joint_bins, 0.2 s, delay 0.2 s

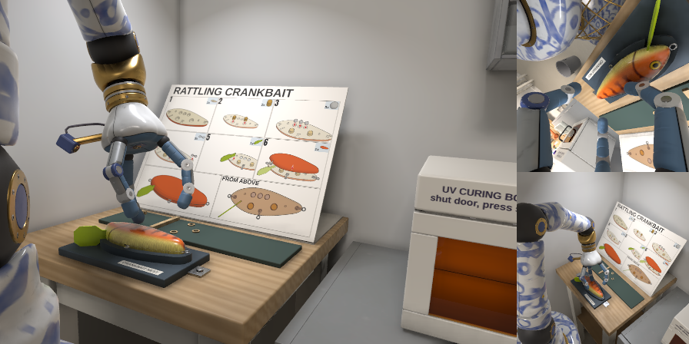R joints -3 13 -17 116 -14 72 25, 336 -129 81, -39 -21 -90, 81 -55 -23, 71, tips 0 -44 146, 38 22 146, -38 22 147. Torso joints 449. Camera -202 -135 229, 95 -26 -18, -26 -97 4

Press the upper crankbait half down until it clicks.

128 129 128 129 128 127 128 128 128 128 128 128 128 128 128 128 128 128
